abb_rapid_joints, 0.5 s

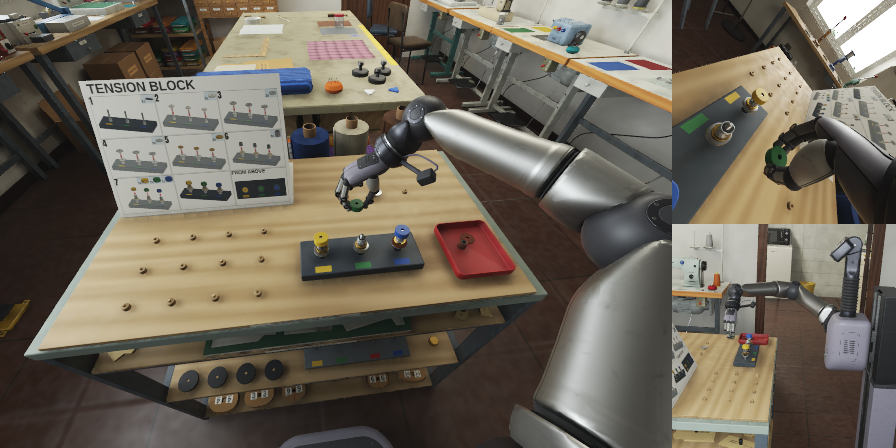R joints 120 45 65 83 -38 -67 -58, 521 -101 104, 1 2 -100, 10 100 2, 21, tips 12 22 104, 20 55 105, 5 56 105, -9 36 47. Torso joints 619. Base. Head -7 47. Camera 130 -11 472, 68 -8 -73, -12 -99 0
MoveAbsJ [120.0,45.1,65.0,83.2,-38.1,-66.7,-57.9], vmax, fine, tool0;
g_MoveTo 20.6;
Set_thumb [12.3,21.9,103.9];
Set_index [19.9,54.5,105.0];
Set_middle [5.0,55.5,105.3];
Set_ring [-9.0,35.7,46.5];
Set_torso [619.1];
Set_base [0.0,0.0,0.0];
Set_head [-6.8,46.9];

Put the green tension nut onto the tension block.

MoveAbsJ [120.8,49.6,67.7,92.1,-34.6,-77.4,-71.9], vmax, fine, tool0;
g_MoveTo 5.8;
Set_thumb [12.9,34.7,100.1];
Set_index [19.1,48.7,103.3];
Set_middle [5.5,48.8,102.1];
Set_ring [-9.1,35.8,46.4];
Set_base [0.2,-0.1,0.0];
